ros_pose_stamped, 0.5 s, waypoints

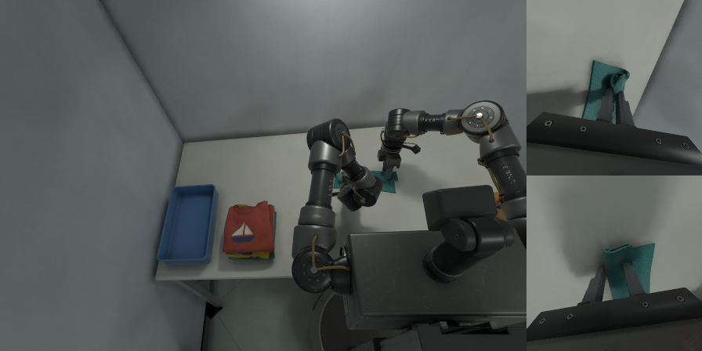R 547 -78 25, -21 0 -98, -98 2 21, 33. L 524 89 30, 77 -8 -63, 63 -2 78, 7. Base. Camera -127 278 1074, 55 13 -83, 1 -99 -14
right_pose: {position: {x: 0.5466, y: -0.0784, z: 0.0252}, orientation: {x: 0.697, y: -0.709, z: -0.073, w: 0.075}}
right_gripper: {position: 0.0330}
left_pose: {position: {x: 0.5245, y: 0.0889, z: 0.0297}, orientation: {x: 0.656, y: 0.620, z: 0.281, w: 0.327}}
left_gripper: {position: 0.0072}
base: {forward: 0.0000, left: 0.0000, turn_left: 0.000}

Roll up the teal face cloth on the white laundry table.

right_pose: {position: {x: 0.5427, y: -0.0784, z: 0.0189}, orientation: {x: 0.697, y: -0.709, z: -0.076, w: 0.076}}
right_gripper: {position: 0.0209}
left_pose: {position: {x: 0.5246, y: 0.0890, z: 0.0294}, orientation: {x: 0.656, y: 0.620, z: 0.281, w: 0.326}}
left_gripper: {position: 0.0075}
base: {forward: -0.0001, left: 0.0000, turn_left: 0.000}
